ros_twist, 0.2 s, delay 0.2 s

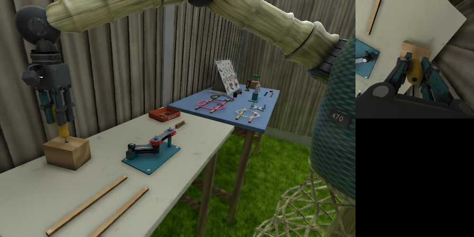R 936 -73 159, -1 -3 -100, 97 -26 0, 25. Camera 609 415 369, -2 -93 -38, -100 0 6

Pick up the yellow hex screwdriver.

twist: {linear: {x: -0.001, y: -0.013, z: 0.031}, angular: {x: 0.08, y: -0.02, z: 0.00}}
gripper: {position: 0.000}
